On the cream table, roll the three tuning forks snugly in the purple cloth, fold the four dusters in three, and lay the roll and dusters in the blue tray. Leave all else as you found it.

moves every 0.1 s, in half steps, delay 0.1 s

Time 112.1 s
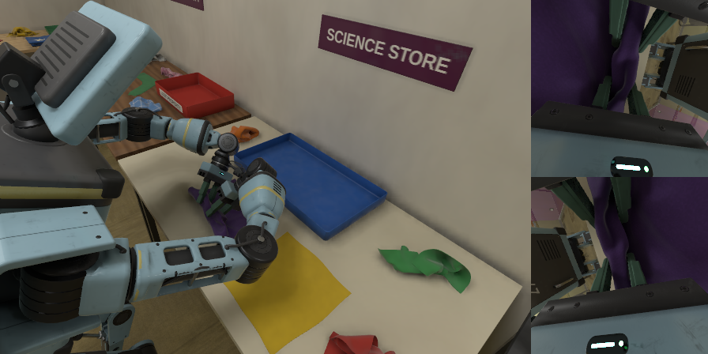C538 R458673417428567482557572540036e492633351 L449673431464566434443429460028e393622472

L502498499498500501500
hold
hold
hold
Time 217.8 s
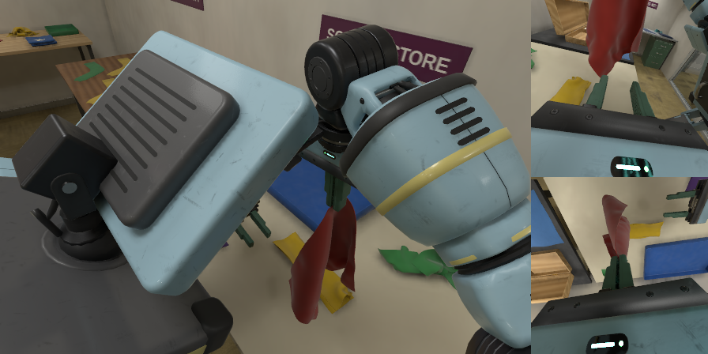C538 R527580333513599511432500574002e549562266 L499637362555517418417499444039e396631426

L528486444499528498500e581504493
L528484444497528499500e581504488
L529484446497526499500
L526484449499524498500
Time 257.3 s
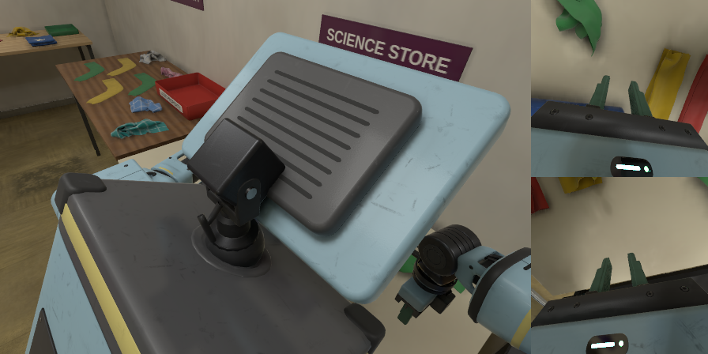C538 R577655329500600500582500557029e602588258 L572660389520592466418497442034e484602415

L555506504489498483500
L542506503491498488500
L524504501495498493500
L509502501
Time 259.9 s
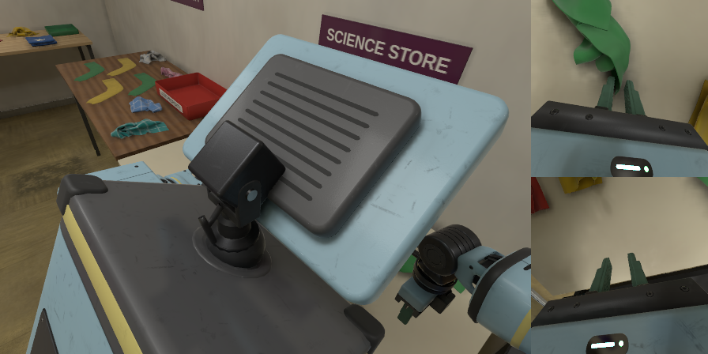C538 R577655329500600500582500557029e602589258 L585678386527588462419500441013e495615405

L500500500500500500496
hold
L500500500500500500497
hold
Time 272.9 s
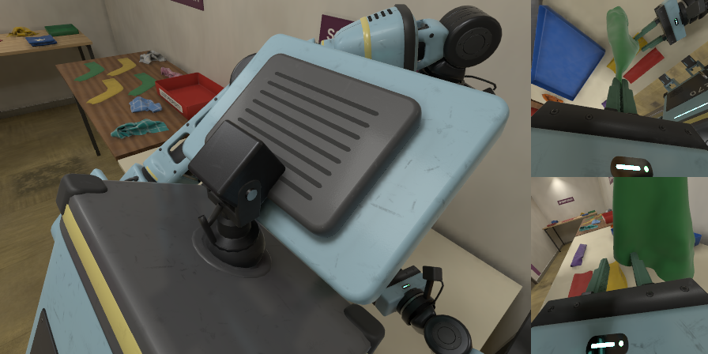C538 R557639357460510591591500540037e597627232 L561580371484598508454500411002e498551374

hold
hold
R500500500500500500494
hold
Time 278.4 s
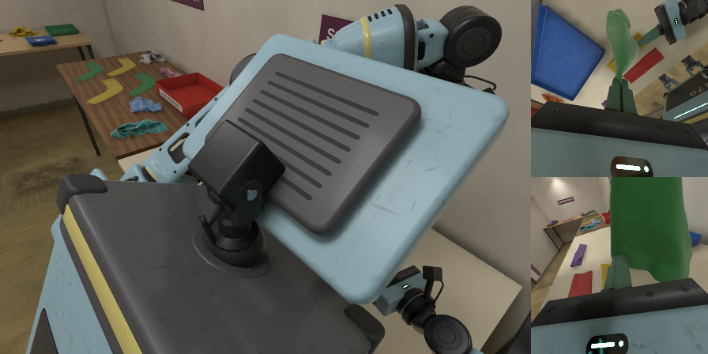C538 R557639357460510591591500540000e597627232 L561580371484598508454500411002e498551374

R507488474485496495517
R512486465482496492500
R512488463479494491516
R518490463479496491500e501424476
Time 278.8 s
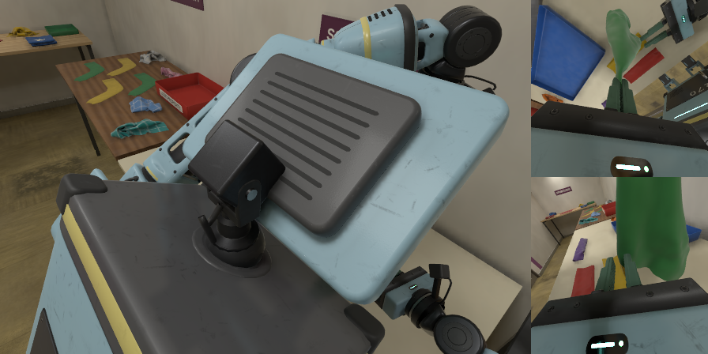C538 R559637351458521588590500543024e600612228 L561580371484598508454500411002e498551374

R521492464479498491519
R518494469484498491500
R514496475487498494500
R509498486492498497500
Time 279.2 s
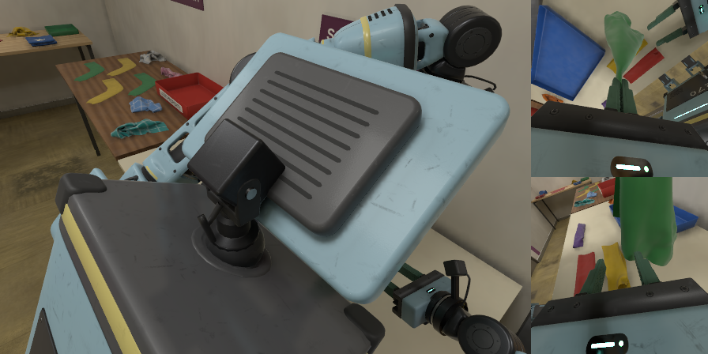C538 R562636344458535584590500544050e599602223 L561580371484598508454500411002e497551374

hold
hold
hold
R500500500
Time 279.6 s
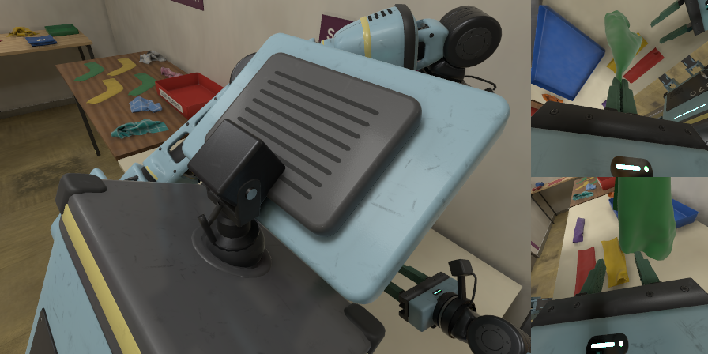C538 R563635343458538583589500545050e599601223 L561580371484598508454500411002e497551374

hold
hold
hold
hold
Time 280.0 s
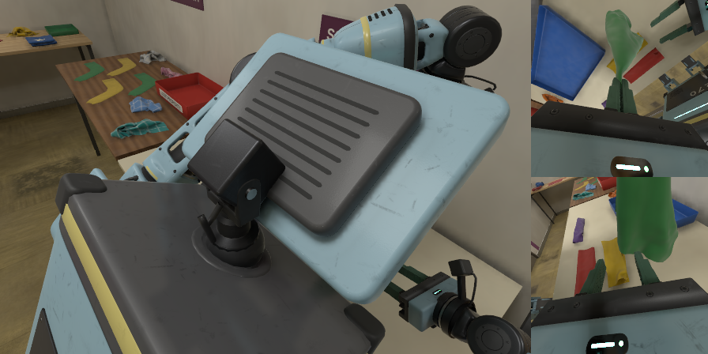C538 R563635343458537583589500545050e599601223 L561580371484598508454500411002e497551374

hold
hold
hold
hold
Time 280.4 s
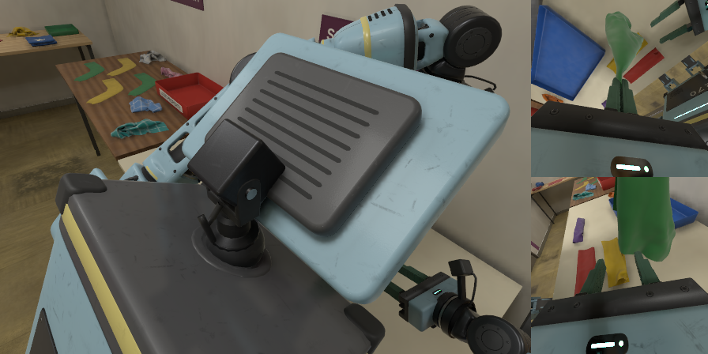C538 R563635343458537583589500545050e599601223 L561580371484598508454500411002e497551374

hold
hold
hold
hold
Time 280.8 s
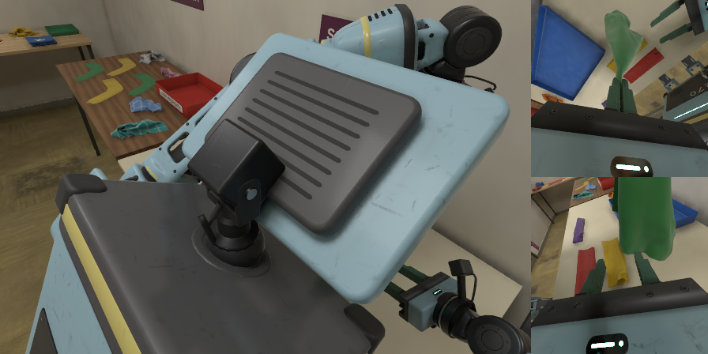C538 R563635343458537583589500545050e599601223 L561580371484598508454500411002e497551374

hold
R502500499 L501500502502506499500
R504500500 L503500503506512500500
R504500500 L503500503506516500500
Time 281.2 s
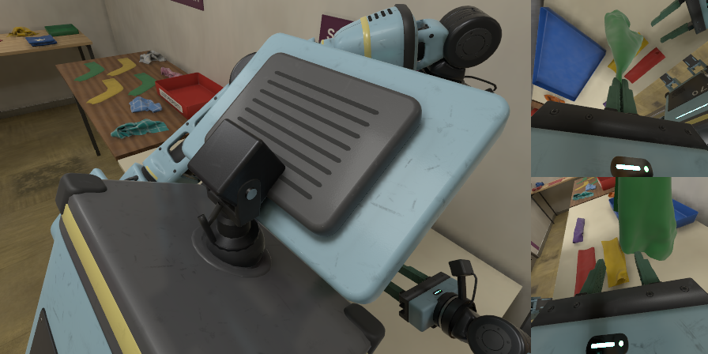C538 R564635343458537583589500545050e599601222 L562580372485598510450501413002e497551374

R504500500 L506500504508516499500
R506500500500498500500 L505500507508518499500e501506504
R506500500 L504500505508520499500
R507498502 L507500506508522499500
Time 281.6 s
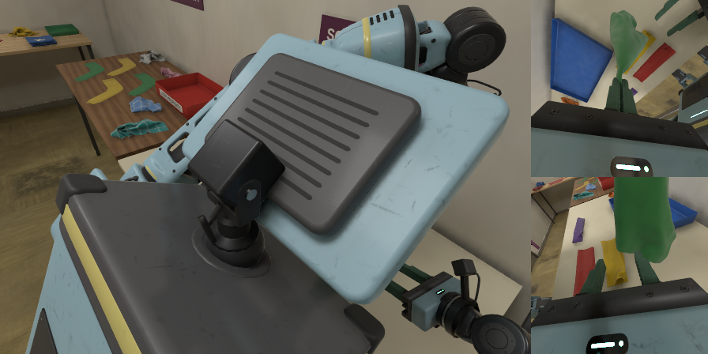C538 R565635343457537582589501546050e598603222 L563580373487598518439506421002e497552374

R507498502 L506498504510524498500
R506500500 L506500504510524498500
R508500499 L507500506510524498500
R509498501 L507500508511526500500e498504511
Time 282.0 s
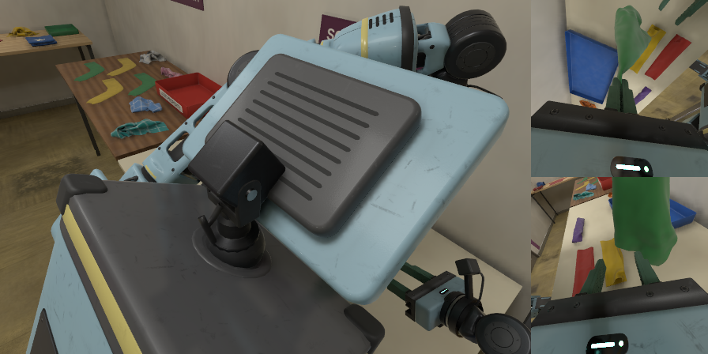C538 R566635343457537582589500546050e598603222 L564580374492596526426512434002e496550375

R509498501502498499500 L507500508513528499500
R509500501 L507502508513528499500
R508500499 L507500506512528498500
R511498500 L508500505510530498500
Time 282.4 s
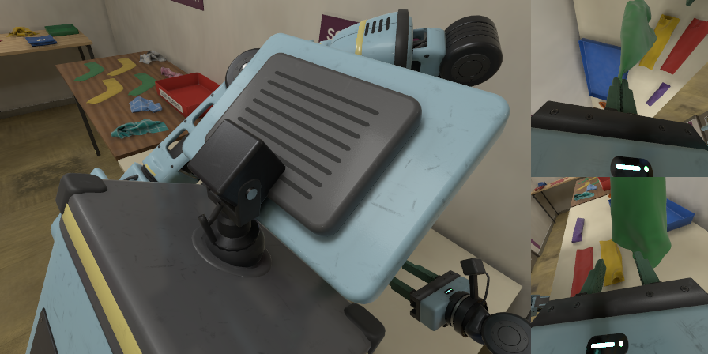C538 R568635343457537582588500547050e598604222 L566580375500593536414518452002e495550377

R511498500501500502500 L507500508511532500500
R509498501501498502500 L508500510513532499500
R509500501500498500497 L509500507515530499500
R511500500 L509500507514532497500
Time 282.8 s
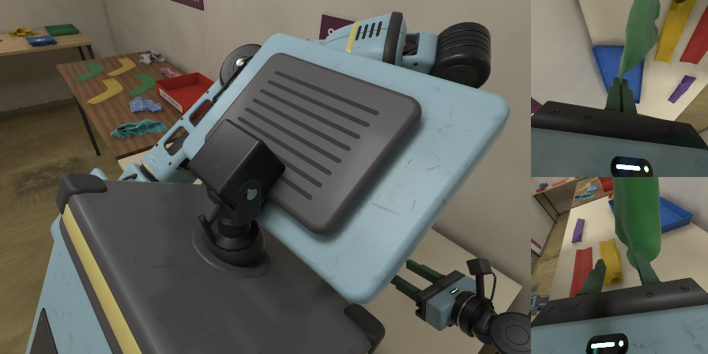C538 R570634343456536582588500547047e598605222 L567580377509590543406522475002e493550380

R511498500 L507500508513532499500
R509498501 L507500508513532499500
R509500501501498502500 L509500507513532499500
R511500500 L509500507513534499500
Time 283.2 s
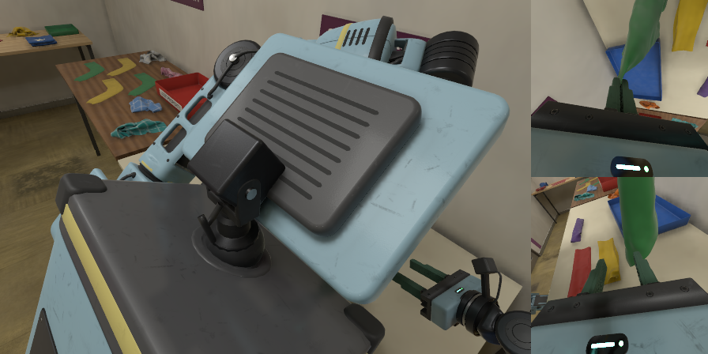C538 R573634343455536582588501548047e598606222 L569580379521585548403524500002e489549385

R511498500 L507500508512534498500
R511498500 L507500508512532498500
R511500500502498499500 L507500508515532499500
R511500500 L509500507515532499500e491520531
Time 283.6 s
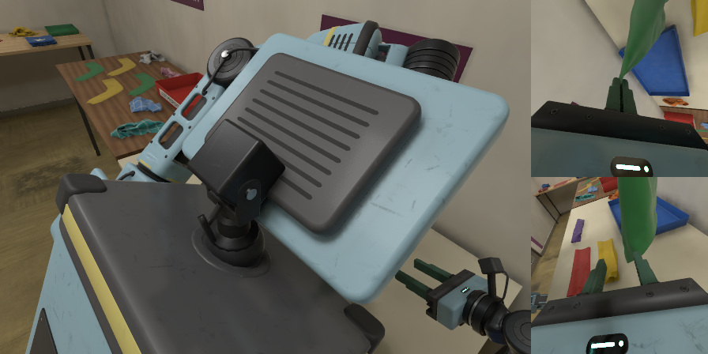C538 R575634343454536582587500549047e598607222 L571580381534580550407524526002e486550390

R511498500 L509500507513532499500e493528537
R511498502 L508502510513532499500e489522532
R509498501 L507500508512532498500
R508498499 L508500505512530498500
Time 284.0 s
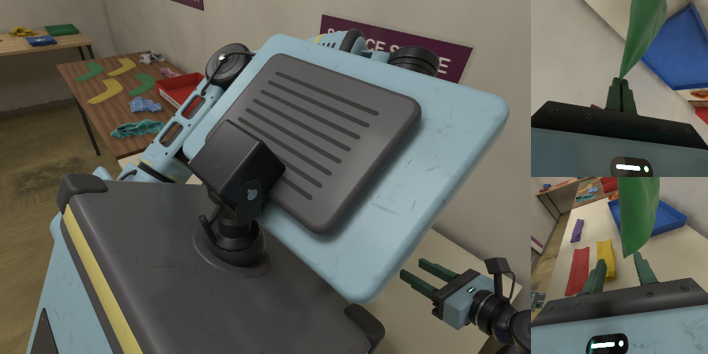C538 R577634343454535581587500549047e598607222 L573580382547575547416521550002e483554397

R511498500500498500500 L507500508512530498500
R511500500 L507502508513530499500
R509500501 L507500508511528500500
R509500501 L507500506510528498500
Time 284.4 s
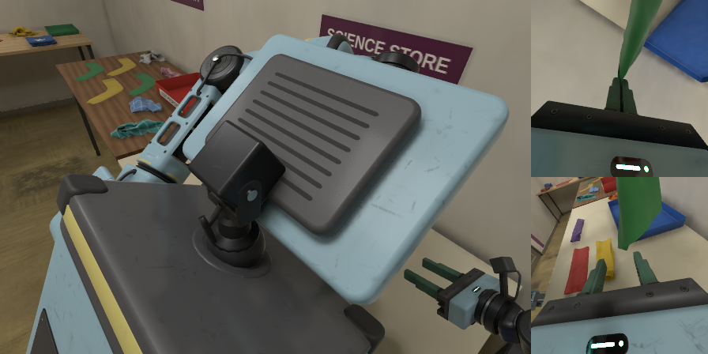C538 R579633343453535581587500550047e598608222 L574580384557570543429517568002e480556402

R508498499 L507500506510528498500
R506498500e500498500 L507500506510526498500
R509500501502498499500e501496502 L507500506510524498500
R509500501 L506500504510524498500
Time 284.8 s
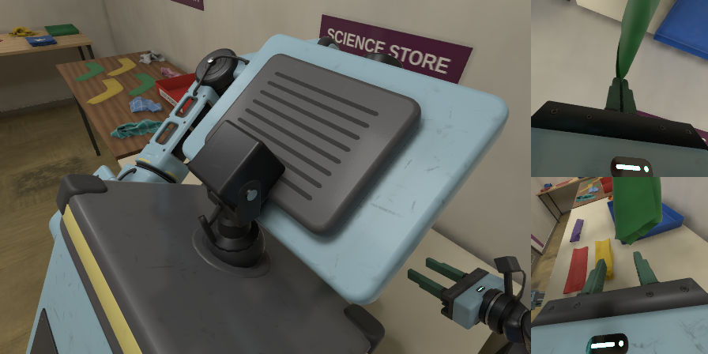C538 R581633343453535581586500550047e598607223 L576580385566566536444512582002e476559406

R506500500 L507500506510524498500
R506500500 L507500506508522499500
R506500500 L504500505508520499500
R506500500501500502500 L503500503508518499500
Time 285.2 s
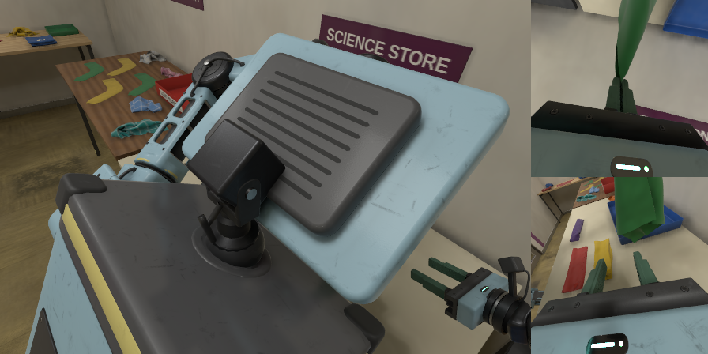C538 R582633343453535581586499551047e598608223 L577580387572564529458506591002e474562410

R504498500 L505500502506516500500
R504498500 L506500504506514500500e490502506
R504498500500498500500 L504500505506514500500
R504500500 L501498504504512499500
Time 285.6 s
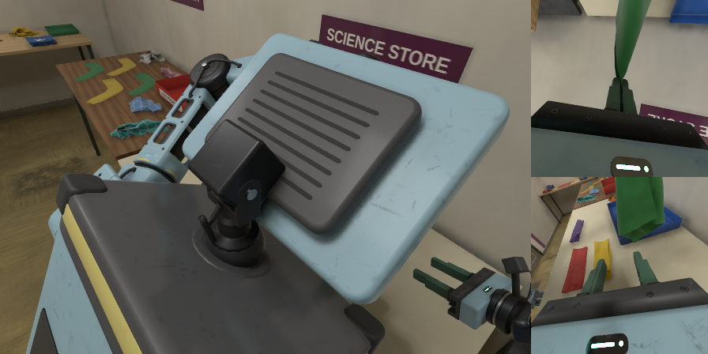C538 R583633343452534581586500551047e598608223 L578580387575562524468501595002e472563411

L503500501502510499500
L503502501502506499500
hold
hold
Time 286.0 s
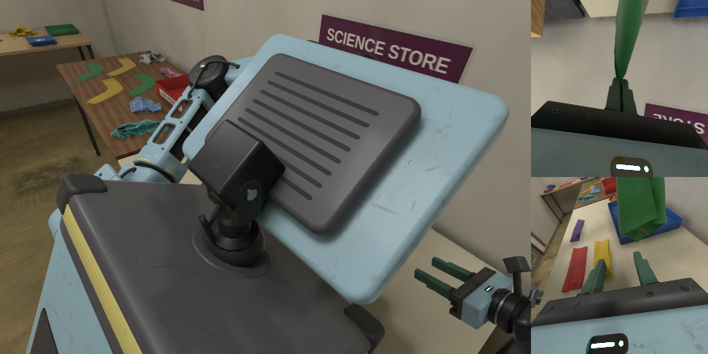C538 R584633343452534581586500551047e599608223 L578580388576561521473500596002e471564412

hold
hold
hold
hold
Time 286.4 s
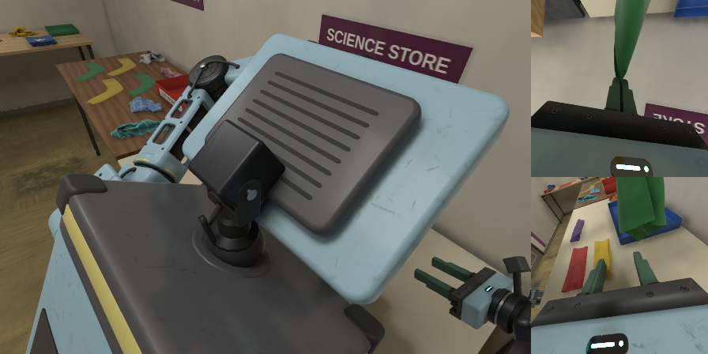C538 R584633343452534581586500551047e599608223 L578580388576561521473500596002e471564412

hold
hold
hold
hold
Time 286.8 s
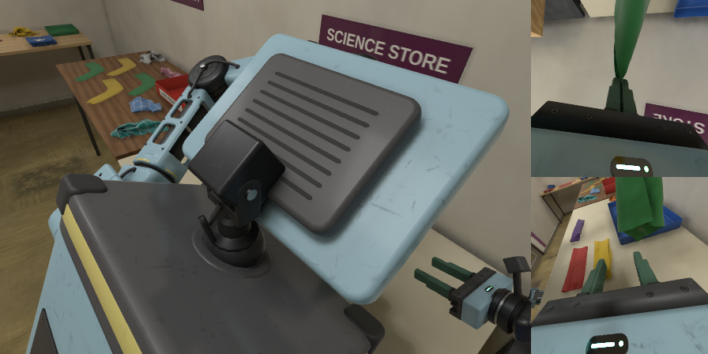C538 R584633343452534581586500551047e599608223 L578580388576561521473500596002e471564412

hold
hold
hold
hold
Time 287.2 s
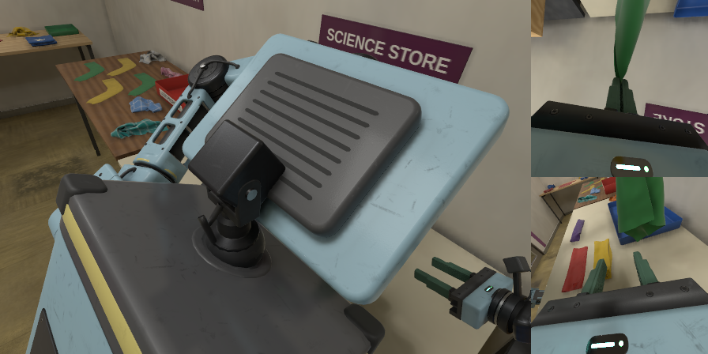C538 R584633343452534581586500551047e599608223 L578580388576561521473500596002e471564412

hold
hold
hold
hold
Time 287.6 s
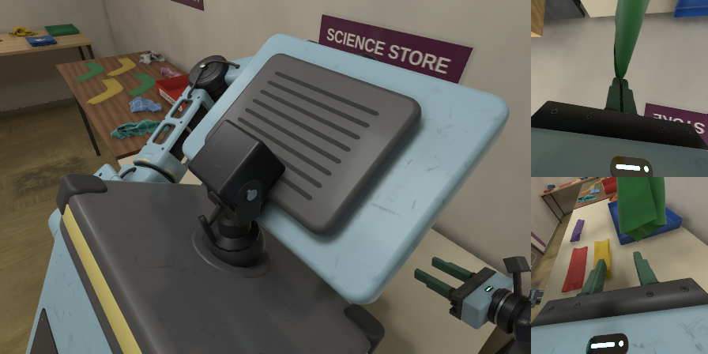C538 R584633343452534581586500551047e599608223 L578580388576561521473500596002e471564412

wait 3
R503496501499496498500 L495498491502506506500
R503492501499490498497 L489498483502510510500
R503490503499484498500 L487498477501512513500
R505492502497482497500 L486500475501514515500
